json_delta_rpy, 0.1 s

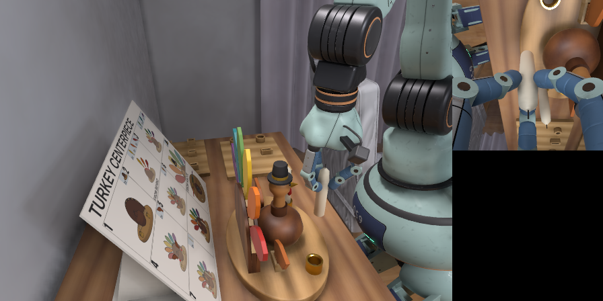R 221 128 169, -2 -9 -100, 87 -49 3, 14, tips 0 -15 146, 13 8 145, -13 7 145. Base. Camera 427 559 481, -7 -88 -47, -99 11 -6

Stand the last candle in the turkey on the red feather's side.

{"arm": {"position": {"x": 6.7, "y": 15.9, "z": -7.1}, "rotation": {"roll": 1.3, "pitch": -0.2, "yaw": 0.1}, "grip": 0.00}}
